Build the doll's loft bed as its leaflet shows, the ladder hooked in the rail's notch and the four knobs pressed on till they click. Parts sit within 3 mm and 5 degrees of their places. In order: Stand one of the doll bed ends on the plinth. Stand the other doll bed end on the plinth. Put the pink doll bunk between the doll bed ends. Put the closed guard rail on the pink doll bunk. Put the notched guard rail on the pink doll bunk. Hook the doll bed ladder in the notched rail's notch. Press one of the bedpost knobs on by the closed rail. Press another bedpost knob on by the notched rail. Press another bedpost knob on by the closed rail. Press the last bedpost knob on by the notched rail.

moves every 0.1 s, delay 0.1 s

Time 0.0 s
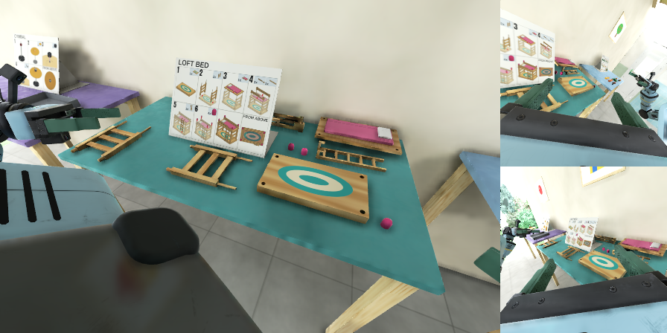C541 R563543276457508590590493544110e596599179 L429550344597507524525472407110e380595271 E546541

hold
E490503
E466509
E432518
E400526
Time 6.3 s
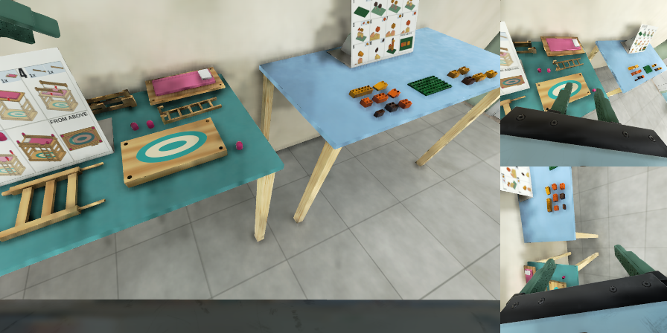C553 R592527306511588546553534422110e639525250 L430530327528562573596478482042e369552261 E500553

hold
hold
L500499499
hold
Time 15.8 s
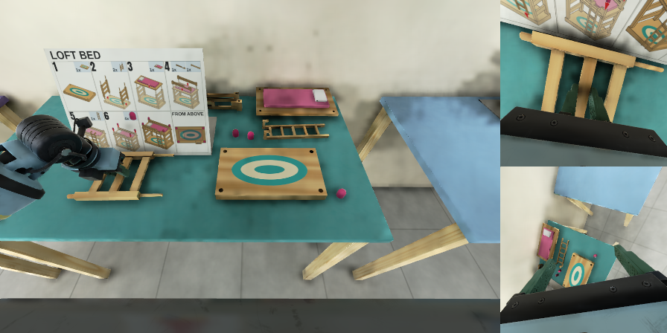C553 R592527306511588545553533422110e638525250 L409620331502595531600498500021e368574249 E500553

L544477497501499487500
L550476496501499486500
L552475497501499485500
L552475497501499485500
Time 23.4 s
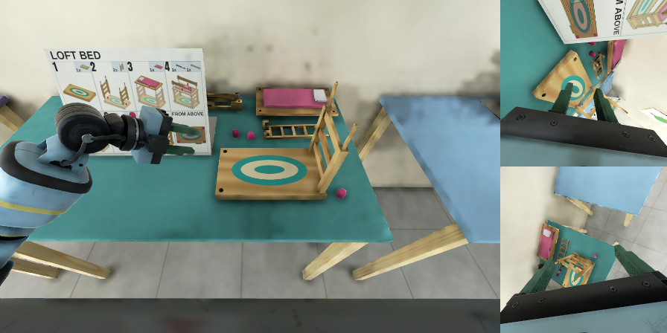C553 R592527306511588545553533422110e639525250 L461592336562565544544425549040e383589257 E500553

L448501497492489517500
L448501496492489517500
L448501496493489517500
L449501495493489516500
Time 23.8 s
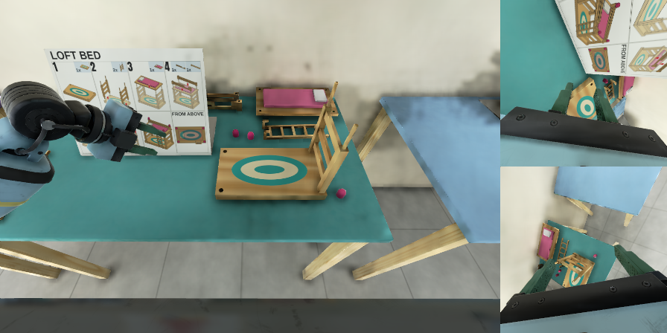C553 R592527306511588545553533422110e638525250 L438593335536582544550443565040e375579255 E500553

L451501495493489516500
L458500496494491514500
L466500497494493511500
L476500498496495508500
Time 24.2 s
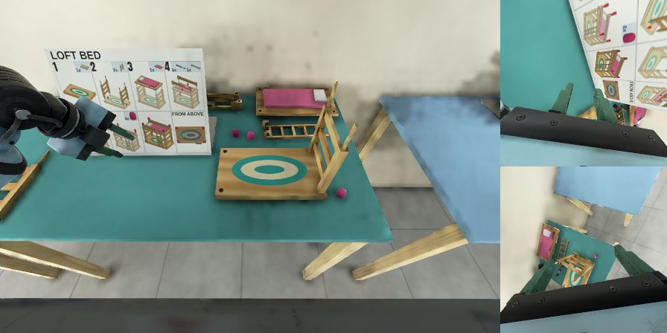C553 R592527306511588545553533422110e638525250 L422593333515590540551458575040e371574254 E500553

L485500498498497505500
L492500499499498503500
L495500500
L498500500
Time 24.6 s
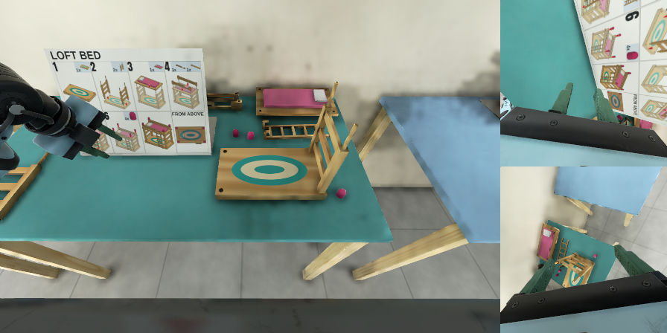C553 R592527306511588545553533422110e638525250 L415593332507592538550464579040e370571254 E500553

hold
hold
hold
B503501504
B513502514
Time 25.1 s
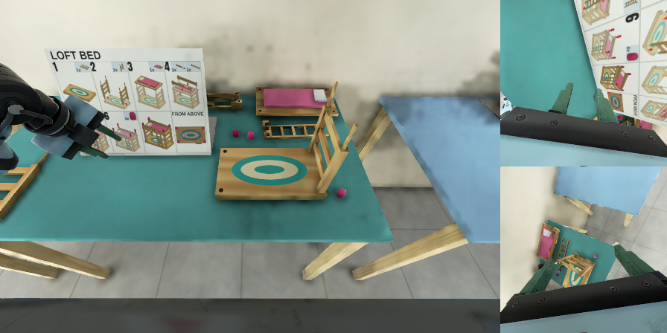C553 R592527306511588545553533422110e638525250 L415593332507592538550464579040e370571254 E500553

B528505530
B542508544
L499503505499500500500 B552511555
B557512561
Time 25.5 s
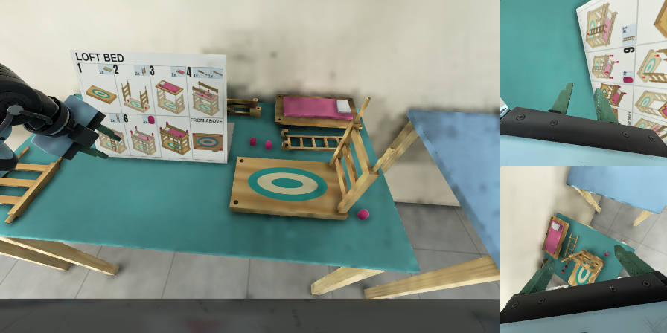C553 R592527306511588545553533422110e638525250 L415593332507592538550464579040e370571254 E500553

B558513563
B555512560
B548511553
B537508541
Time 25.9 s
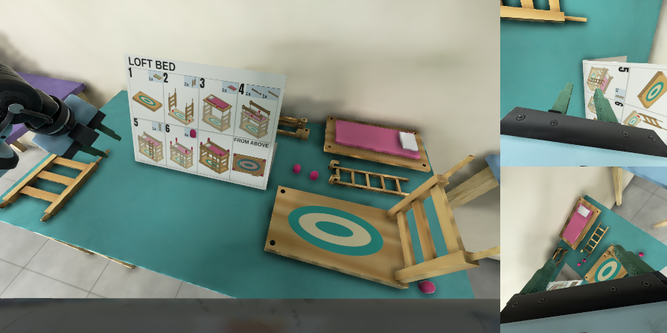C553 R592527306511589545553533422110e640525244 L415593332507592538550464579040e371571253 E500553

B524505527
hold
hold
hold
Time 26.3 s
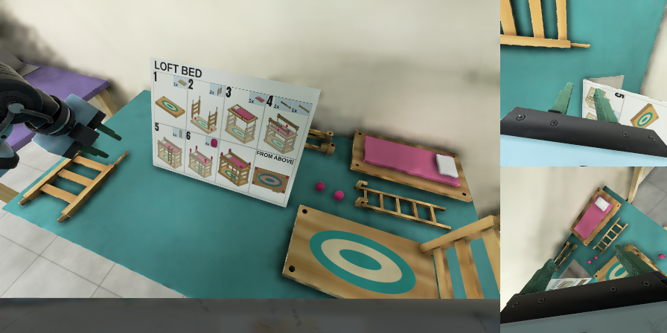C553 R592527306511589545553533422110e638525250 L415593332507592538550464579040e370571254 E500553

hold
hold
L500501501
hold
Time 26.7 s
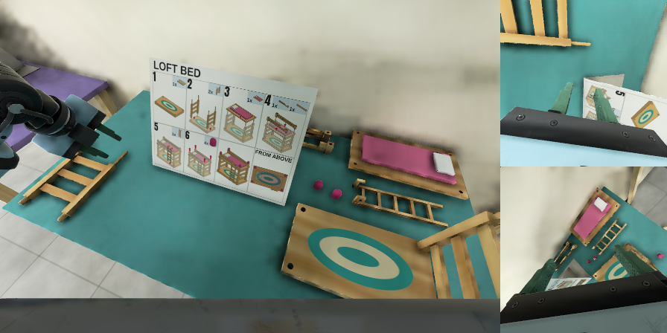C553 R592527306511588545553533422110e639525250 L415593332507592538550464579040e370571254 E500553

hold
L493504500499499502500
L486508499498497503500
L476514498496496506500
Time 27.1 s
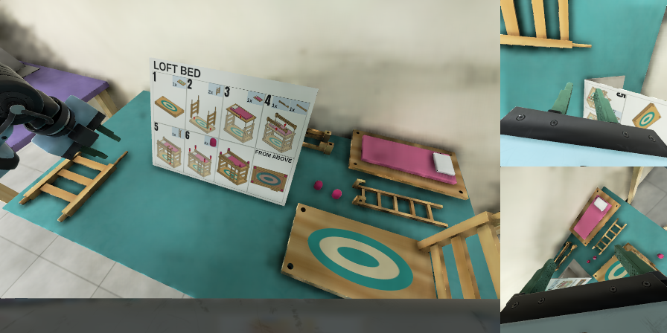C553 R592527306511588545553533422110e638525250 L412594332504593537549466580040e369571253 E500553

L468518498494494508500
L460522498493493510500
L454525497492492511500
L453526496492491512500
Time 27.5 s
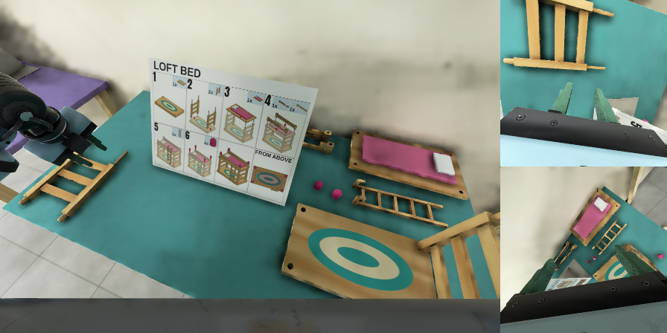C553 R592527306511588545553533422110e638525250 L399602331490595528545479587040e368570251 E500553

L455525496493491512500
L462521497494493510500
L470517497495495508500
L479511498496496506500
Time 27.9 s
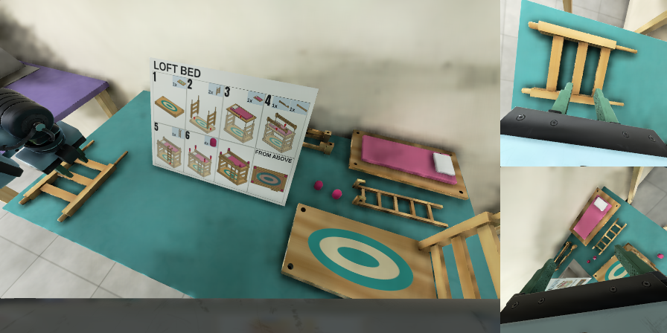C553 R592527306511588545553533422110e639525250 L379613330471595515536496593040e368570250 E500553

L486507499497497504500
L492504500
L496502500
L499501500500500501500
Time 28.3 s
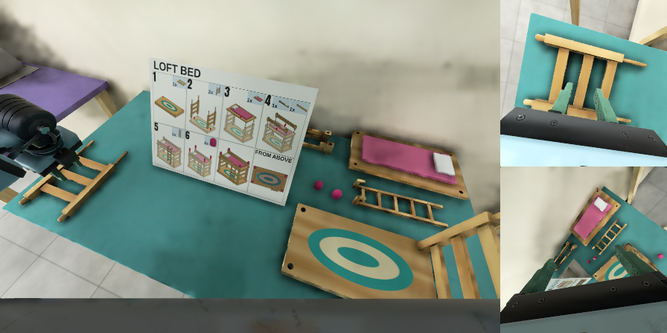C553 R592527306511588545553533422110e638525250 L375615330468594512534500594040e368571250 E500553

L500500500
hold
hold
L498506500
L496512501
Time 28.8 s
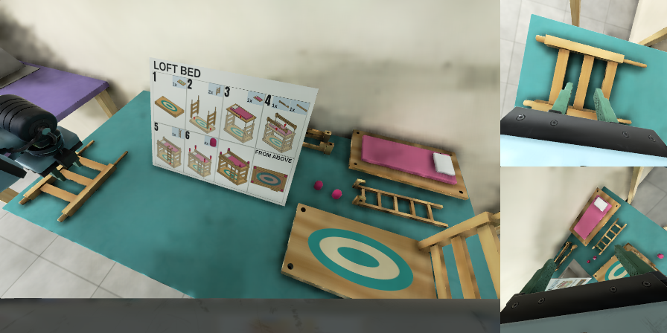C553 R592527306511588545553533422110e638525250 L375615330467594512534500594040e368571250 E500553

L495516502
L495516502500501500500
L495513502
L496510501
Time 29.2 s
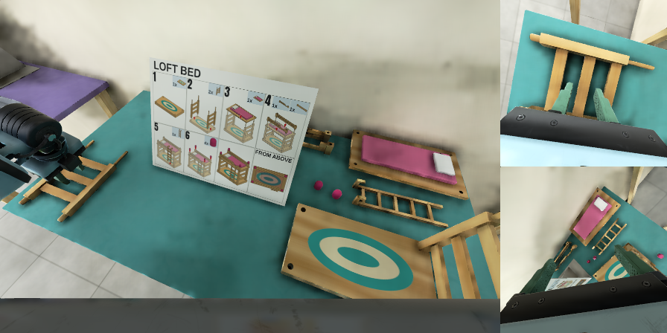C553 R592527306511588545553533422110e638525250 L373622330467594512535500594040e368573250 E500553

L498507501
L499504500
hold
hold
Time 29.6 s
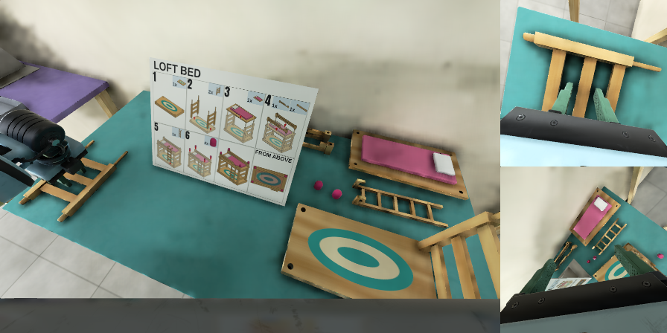C553 R592527306511588545553533422110e638525250 L372624331467594512535500594040e369573250 E500553

hold
L500500501500500501460
hold
hold
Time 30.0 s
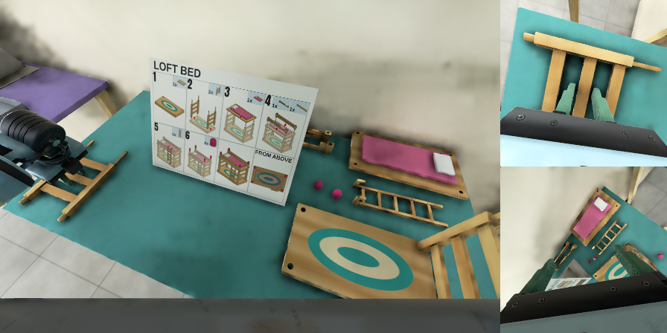C553 R592527306511588545553533422110e638525250 L372624331467593512535500594025e369573250 E500553

hold
hold
hold
L500492500
L502484500
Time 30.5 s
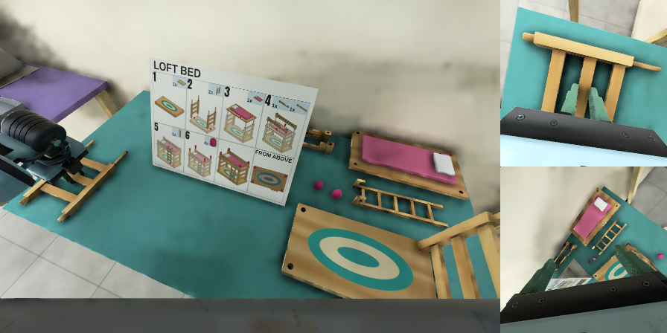C553 R592527306511588545553533422110e638525250 L372624331466593512535500594021e369573250 E500553

L510480498501502497500
L520480495502504494500
L531478492502505491500
L539476490503507489500
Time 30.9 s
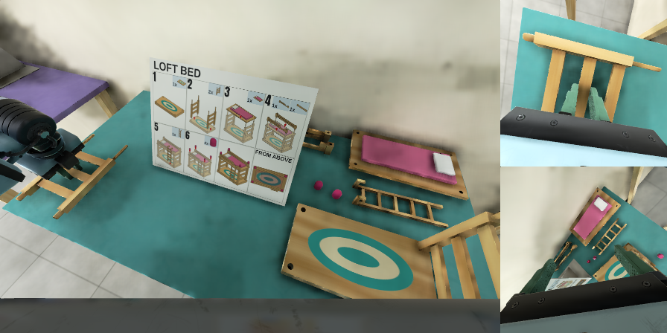C553 R592527306511588545553533422110e639525250 L380614329474595516539495592021e367570249 E500553

L545475489504508487500
L547474488504508486500
L548474488504508486500
L549476488504509486500
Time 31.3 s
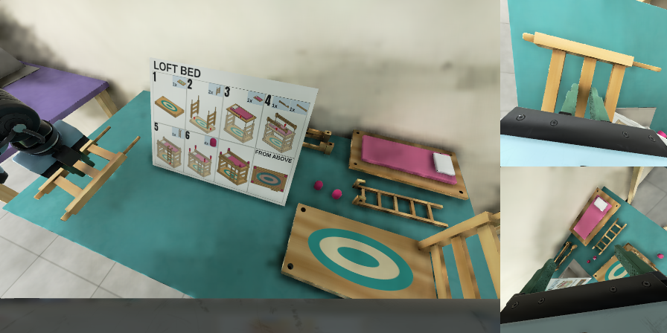C553 R592527306511588545553533422110e638525250 L397605324492597523546483587021e365569246 E500553

L550478489505509486500e499498499
L551480489506509486500
L551481489506509486500
L552484488507508486500
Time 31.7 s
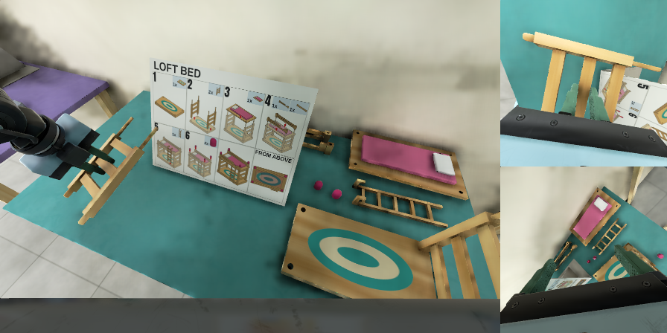C553 R592527306511588545553533422110e639525250 L421595319518594531553465577021e365569246 E500553

L553485489508508487500
L553487489508509487500
L552489489508509486500
L552491489509508486500
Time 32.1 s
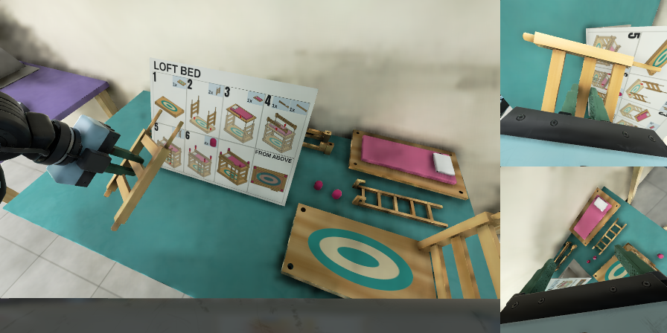C553 R592527306511588545553533422110e638525250 L443589314539584538553446565021e369575248 E500553

L552491490509508487500
L553491489509508487500
L552491489509508487500
L552491488509508487500
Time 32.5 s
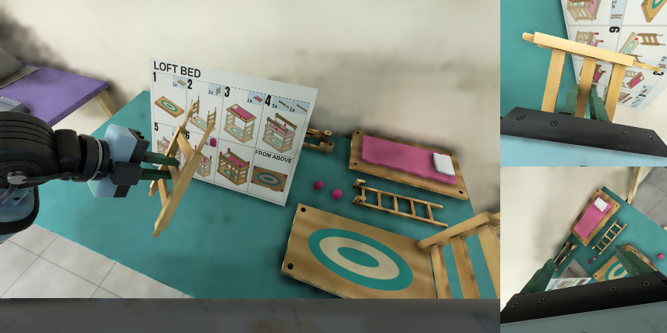C553 R592527306511588545553533422110e638525250 L466585309559569542548428551021e376585251 E500553

L552490488509508487500e525525508
L552490488509508486500e527525506
L551490488509508486500e530526505
L551490488509507487500e534527503
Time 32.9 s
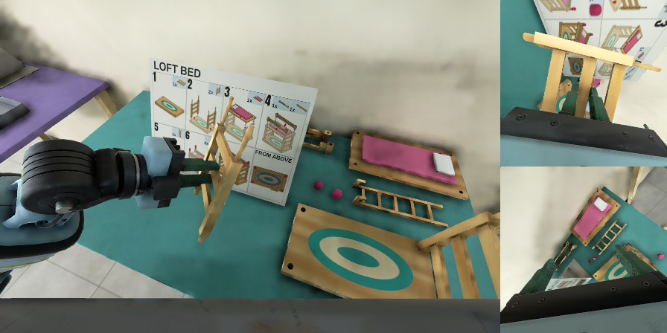C553 R592527306511588545553533422110e638525250 L486581305574552543538415537021e385593254 E500553

L551490487509507487500e536526502
L551490487510508487500e537524500
L551491486510509487500e537523498
L550492486509509487500e534518498
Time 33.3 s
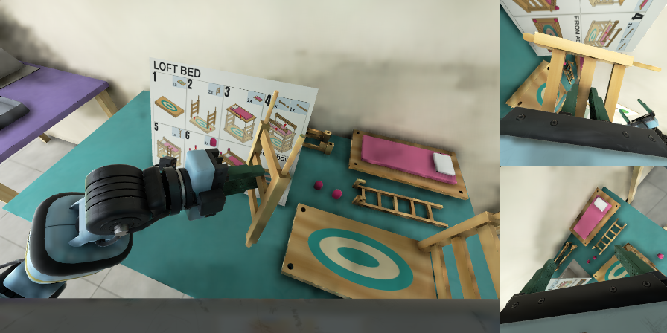C553 R592527306511588545553533422110e638525250 L510576299588528538522404518021e404607255 E500553

L545497484508513487500
L537503482508517487500
L525508483506520489500
L516511485505520491500e477472527
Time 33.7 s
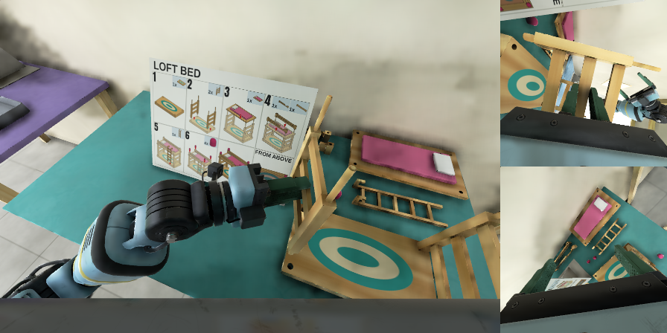C553 R592527306511588545553533422110e638525250 L527577291598507518507400504021e409608257 E500553

L508514490503515494500e477469527
L503517495502509497500
L500516498501505498500
L499514500
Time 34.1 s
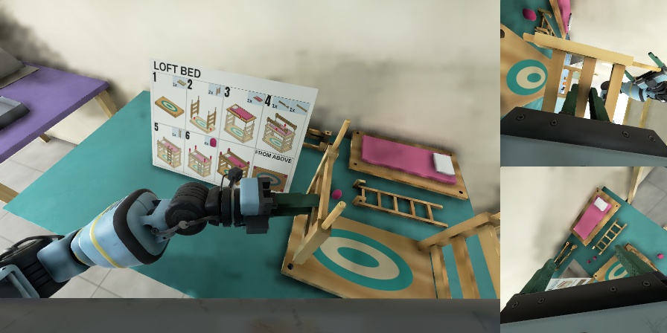C553 R592527306511588545553533422110e639525250 L529583288600500503500400500021e403600264 E500553

L500510500
L500506500
hold
hold
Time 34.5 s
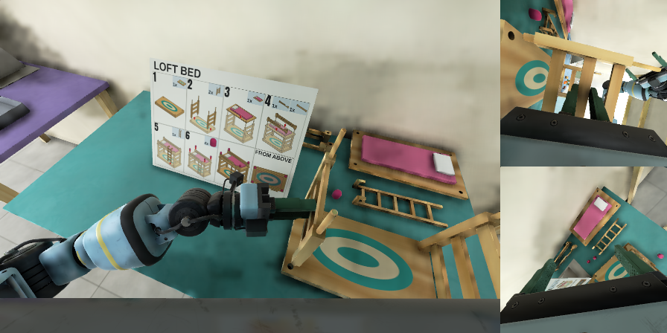C553 R592527306511588545553533422110e639525250 L529586288600500502500400500021e403601262 E500553

hold
L498504499
L496508498500501500500
L496510498
L497508499e498503496
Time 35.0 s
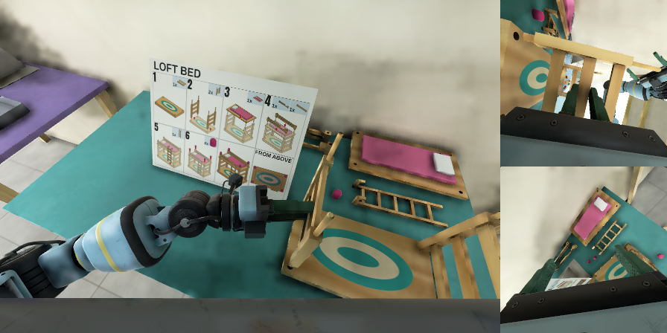C553 R592527306511588545553533422110e639525250 L528589288600500502500400500021e402602260 E500553

L499507499e499502497
L500506499e500502497
L500505500e501502497
L499505500e500502498
